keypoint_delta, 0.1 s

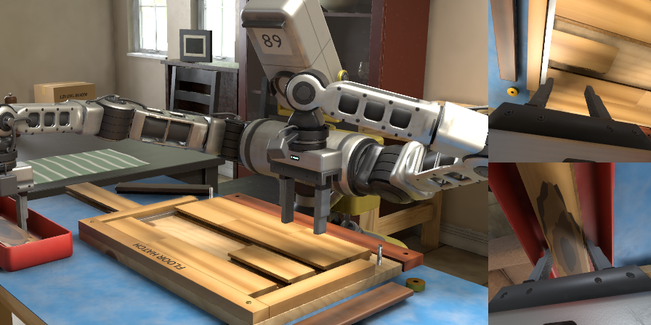R -443 408 1137, 0 100 0, 75 0 66, 62. L 97 331 983, 0 100 0, -67 0 75, 60. Base. Camera 1287, 0 23 97, 100 -1 0

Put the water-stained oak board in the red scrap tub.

R500501500493500493508500507 L500500500500500500500500500
